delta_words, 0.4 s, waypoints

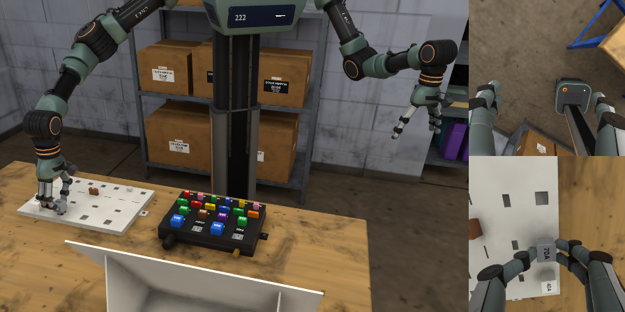R -490 638 868, -2 100 -6, -27 -6 -96, 23, tips 0 -21 145, 12 19 146, -12 19 147. L 553 474 1023, 0 100 0, -94 0 -34, 126, tips 0 75 145, 12 -74 147, -12 -74 147. Base. Camera 678, 1 48 87, 100 -1 0

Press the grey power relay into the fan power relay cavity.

R left 1 up 10 tipaway 0 close 15t500512496i500490497m500490497 L right 0 tipaway 0 B500500500
